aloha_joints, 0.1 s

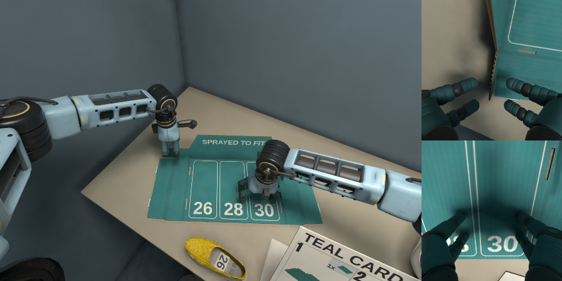R joints 60 33 -92 99 -118 77 -28, 409 -96 16, 0 0 -100, 13 -99 0, 82, tips 19 -50 131, 19 49 131, -19 49 131, -19 -48 131. L joints 76 37 -99 77 -97 71 -123, 528 209 55, 0 0 -100, -97 -25 0, 36, tips 19 26 111, 19 -26 110, -19 -26 110, -19 26 111. Torso joints 813. Base. Head 9 52. Camera 124 12 646, 61 9 -79, 15 -99 0
[1.324, 0.648, -1.725, 1.343, -1.701, 1.235, -2.152, 0.32, 0.019, 0.026, 0.111, 0.019, -0.026, 0.110, -0.019, -0.026, 0.110, -0.019, 0.026, 0.111, 1.052, 0.574, -1.599, 1.720, -2.057, 1.340, -0.489, 0.73, 0.019, -0.050, 0.131, 0.019, 0.049, 0.131, -0.019, 0.049, 0.131, -0.019, -0.048, 0.131, 0.813, 0.000, 0.000, 0.000, 0.152, 0.909]

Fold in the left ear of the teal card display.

[1.234, 0.652, -1.578, 1.338, -1.786, 1.309, -2.169, 0.32, 0.019, 0.027, 0.110, 0.019, -0.027, 0.110, -0.019, -0.027, 0.110, -0.019, 0.026, 0.110, 1.041, 0.567, -1.607, 1.701, -2.066, 1.323, -0.494, 0.70, 0.019, -0.050, 0.132, 0.019, 0.045, 0.132, -0.019, 0.045, 0.132, -0.019, -0.051, 0.131, 0.809, 0.000, 0.000, 0.000, 0.152, 0.909]
